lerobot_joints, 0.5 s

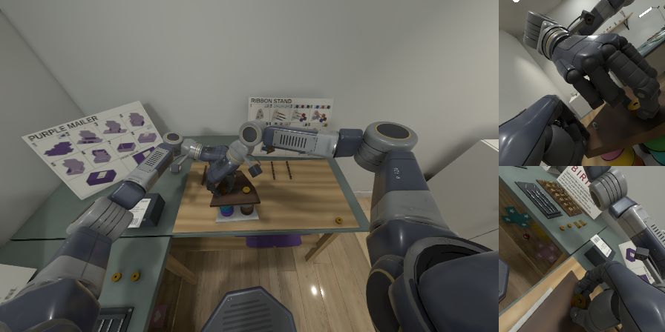R joints 24 89 -94 84 114 -58 -46, 447 26 163, 0 -1 -100, -13 99 -1, 17, tips 15 31 125, 24 62 125, 7 63 126, -10 40 60, -21 40 55. L joints 17 64 -64 42 127 -85 -91, 537 -15 156, -16 -56 -81, 21 78 -59, 0, tips 21 -44 80, 17 -47 124, 6 -44 75, -10 -40 66, -23 -38 59. Torso joints 580. Base. Camera 110 -13 641, 67 -10 -73, -15 -99 0
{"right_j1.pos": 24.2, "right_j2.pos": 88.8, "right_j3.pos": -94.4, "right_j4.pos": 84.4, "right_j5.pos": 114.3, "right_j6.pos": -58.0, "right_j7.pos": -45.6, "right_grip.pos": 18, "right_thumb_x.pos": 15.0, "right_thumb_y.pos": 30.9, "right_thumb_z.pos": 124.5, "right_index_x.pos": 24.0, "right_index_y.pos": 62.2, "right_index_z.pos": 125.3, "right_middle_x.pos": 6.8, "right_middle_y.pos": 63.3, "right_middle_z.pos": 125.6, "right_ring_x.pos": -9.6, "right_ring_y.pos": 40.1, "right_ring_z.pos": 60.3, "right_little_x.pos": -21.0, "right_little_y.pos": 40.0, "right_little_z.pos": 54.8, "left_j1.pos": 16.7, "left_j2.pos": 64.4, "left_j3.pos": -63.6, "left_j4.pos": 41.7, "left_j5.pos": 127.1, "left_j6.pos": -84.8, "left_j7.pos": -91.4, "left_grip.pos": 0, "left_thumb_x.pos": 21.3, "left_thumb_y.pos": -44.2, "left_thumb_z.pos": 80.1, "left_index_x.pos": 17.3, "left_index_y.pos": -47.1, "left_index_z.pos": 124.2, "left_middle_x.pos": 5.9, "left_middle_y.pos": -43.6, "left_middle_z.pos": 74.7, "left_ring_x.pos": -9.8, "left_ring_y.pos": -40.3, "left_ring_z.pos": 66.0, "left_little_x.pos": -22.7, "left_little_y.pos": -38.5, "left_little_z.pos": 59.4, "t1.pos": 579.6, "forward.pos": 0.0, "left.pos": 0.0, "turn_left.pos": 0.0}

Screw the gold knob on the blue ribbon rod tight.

{"right_j1.pos": 25.2, "right_j2.pos": 104.2, "right_j3.pos": -108.9, "right_j4.pos": 101.1, "right_j5.pos": 88.4, "right_j6.pos": -33.6, "right_j7.pos": 19.8, "right_grip.pos": 2, "right_thumb_x.pos": 16.2, "right_thumb_y.pos": 43.2, "right_thumb_z.pos": 121.3, "right_index_x.pos": 23.1, "right_index_y.pos": 57.3, "right_index_z.pos": 123.8, "right_middle_x.pos": 6.1, "right_middle_y.pos": 56.2, "right_middle_z.pos": 123.0, "right_ring_x.pos": -10.0, "right_ring_y.pos": 41.5, "right_ring_z.pos": 56.7, "right_little_x.pos": -21.2, "right_little_y.pos": 41.0, "right_little_z.pos": 52.4, "left_j1.pos": 16.0, "left_j2.pos": 64.0, "left_j3.pos": -64.0, "left_j4.pos": 40.1, "left_j5.pos": 126.3, "left_j6.pos": -84.4, "left_j7.pos": -92.6, "left_grip.pos": 0, "left_thumb_x.pos": 21.0, "left_thumb_y.pos": -43.9, "left_thumb_z.pos": 79.8, "left_index_x.pos": 19.9, "left_index_y.pos": -34.2, "left_index_z.pos": 118.5, "left_middle_x.pos": 5.9, "left_middle_y.pos": -43.6, "left_middle_z.pos": 74.7, "left_ring_x.pos": -10.2, "left_ring_y.pos": -40.5, "left_ring_z.pos": 65.6, "left_little_x.pos": -22.7, "left_little_y.pos": -38.5, "left_little_z.pos": 59.3, "t1.pos": 580.0, "forward.pos": 0.1, "left.pos": -0.1, "turn_left.pos": 0.0}
